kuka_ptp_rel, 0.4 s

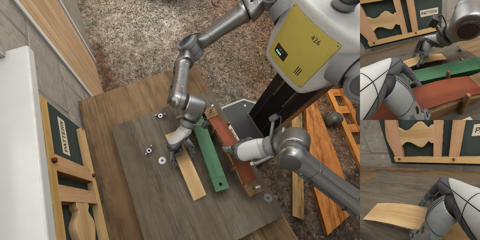R joints 52 20 -48 88 -146 56 -102, 639 155 65, -1 63 -78, 100 1 0, 34, tips 13 15 134, 16 84 135, 6 47 80, -11 43 71. L joints 27 74 -32 139 -129 60 -102, 441 185 111, 0 -43 -90, -100 -1 1, 33, tips 13 -16 134, 17 -83 136, 7 -49 68, -11 -47 60. Torso joints 689. Base. Camera 719 318 835, -16 -40 -90, -92 39 -1

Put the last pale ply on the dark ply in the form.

R: PTP_REL {A1 -0.01, A2 -0.05, A3 0.07, A4 -0.03, A5 0.00, A6 0.04, A7 -0.07}
R: GRIP(18.4)
R: SET_thumb({thumb_x -1.4, thumb_y 5.0, thumb_z -0.9})
R: SET_index({index_x 1.0, index_y -11.0, index_z -1.8})
R: SET_middle({middle_x 0.0, middle_y 0.0, middle_z -4.1})
R: SET_ring({ring_x 0.0, ring_y 0.0, ring_z -2.6})
L: PTP_REL {A1 -1.54, A2 -0.22, A3 -0.31, A4 -0.75, A5 -0.67, A6 -2.25, A7 -0.19}
L: GRIP(18.5)
